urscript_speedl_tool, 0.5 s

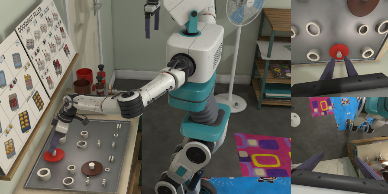R 44 830 2086, 0 100 0, -37 0 -93, 128. L -403 1068 1333, -42 91 -1, 3 0 -100, 38. Base. Camera 1128, 0 52 85, 100 -1 0

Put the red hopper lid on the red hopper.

speedl(in_tool([0.000, 0.000, 0.000, 0.00, 0.00, 0.00]), a=5) # right
rq_move(0) # right
speedl(in_tool([0.009, 0.001, 0.020, 0.00, 0.00, -0.01]), a=5) # left
rq_move(180) # left
set_base([0.000, 0.000, 0.000])
